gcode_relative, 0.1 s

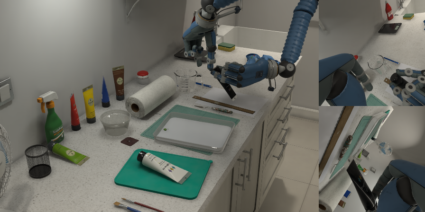R 758 -78 172, 100 0 7, 0 100 0, 16, tips 26 46 197, 28 103 199, 11 72 101, -19 68 90. L 782 29 246, -15 3 -99, -82 55 14, 38, tips 26 -31 198, 27 -119 200, 11 -70 120, -19 -65 107. Camera 105 1664 938, 43 -78 -45, -88 -47 -2

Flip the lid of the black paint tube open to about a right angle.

T1 G91 G1 X0.0 Y0.1 Z0.0 A0.0 B-0.3 C0.0 S0.4
T2 G91 G1 X-0.5 Y-19.2 Z-2.4 A0.0 B0.0 C0.0 S37.0
